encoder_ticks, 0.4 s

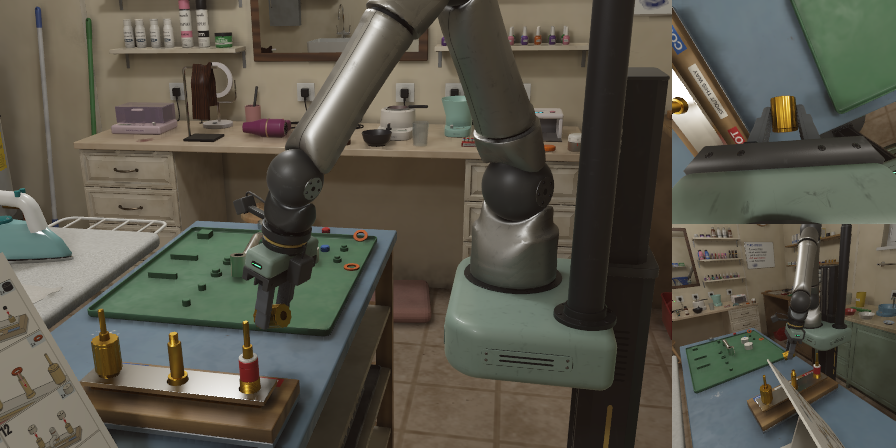R joints -55 21 -11 123 -18 33 80, 384 274 79, 23 -9 -97, -36 -93 0, 35. Torso joints 525. Base. Camera 48 1176 538, 24 -92 -32, -97 -24 -3
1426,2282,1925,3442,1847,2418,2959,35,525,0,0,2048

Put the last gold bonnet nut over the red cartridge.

1564,2295,2027,3342,2080,2560,2801,26,525,0,0,2048
